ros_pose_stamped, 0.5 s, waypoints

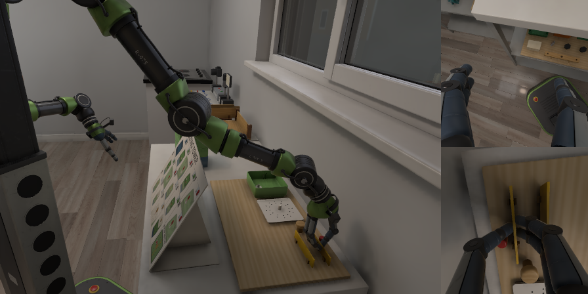R 297 -808 918, -17 -14 -97, -65 76 0, 0, tips 0 -8 144, 12 7 146, -12 6 146. L 360 130 947, 51 -19 -84, -60 -77 -19, 126, tips 0 75 145, 12 -74 147, -12 -74 147. Base. Camera -433 -860 1513, 80 44 -41, 50 -86 5
right_pose: {position: {x: 0.2967, y: -0.8079, z: 0.9182}, orientation: {x: 0.347, y: -0.931, z: 0.038, w: 0.106}}
right_gripper: {position: 0.0000}
right_thumb: {thumb_x: 0.0000, thumb_y: -0.0081, thumb_z: 0.1438}
right_index: {index_x: 0.0115, index_y: 0.0070, index_z: 0.1461}
right_middle: {middle_x: -0.0115, middle_y: 0.0065, middle_z: 0.1462}
left_pose: {position: {x: 0.3603, y: 0.1303, z: 0.9474}, orientation: {x: -0.899, y: 0.337, z: -0.281, w: 0.001}}
left_gripper: {position: 0.1261}
left_thumb: {thumb_x: 0.0000, thumb_y: 0.0752, thumb_z: 0.1454}
left_index: {index_x: 0.0115, index_y: -0.0741, index_z: 0.1465}
left_middle: {middle_x: -0.0115, middle_y: -0.0741, middle_z: 0.1465}
base: {forward: 0.0000, left: 0.0000, turn_left: 0.000}

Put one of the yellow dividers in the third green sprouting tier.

right_pose: {position: {x: 0.3004, y: -0.7980, z: 0.9953}, orientation: {x: 0.404, y: -0.911, z: 0.047, w: 0.075}}
right_thumb: {thumb_x: 0.0000, thumb_y: 0.0151, thumb_z: 0.1298}
right_index: {index_x: 0.0115, index_y: -0.0130, index_z: 0.1357}
right_middle: {middle_x: -0.0115, middle_y: -0.0155, middle_z: 0.1342}
left_pose: {position: {x: 0.3604, y: 0.1306, z: 0.9474}, orientation: {x: -0.899, y: 0.336, z: -0.281, w: 0.001}}
base: {forward: 0.0000, left: -0.0001, turn_left: 0.001}
